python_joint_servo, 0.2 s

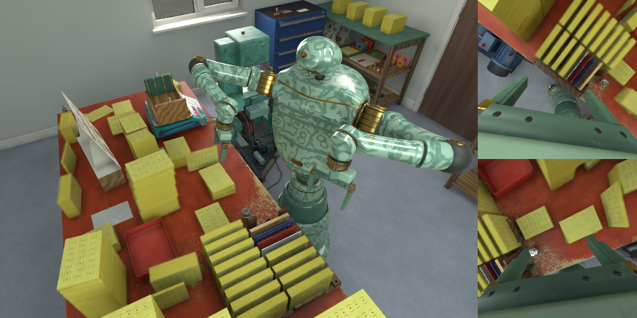R joints 123 57 -116 134 117 -100 141, 381 -258 330, 20 -14 -97, -58 -81 0, 110. L joints 122 60 -99 126 130 -107 100, 408 246 412, 24 0 -97, 1 -100 0, 110. Torso joints 387. Base. Camera 1037 439 1156, -55 -49 -68, -64 77 -4
right.servo_j([2.148, 1.001, -2.030, 2.337, 2.035, -1.737, 2.454])
right.gripper.move(0.110)
left.servo_j([2.131, 1.042, -1.731, 2.202, 2.276, -1.860, 1.753])
left.gripper.move(0.110)
torso.move(0.387)
base.move(0.000, 0.000, 0.000)

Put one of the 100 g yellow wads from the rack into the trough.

right.servo_j([2.149, 1.000, -2.030, 2.338, 2.035, -1.738, 2.456])
left.servo_j([2.132, 1.044, -1.731, 2.203, 2.277, -1.860, 1.752])
base.move(0.023, 0.014, 0.066)
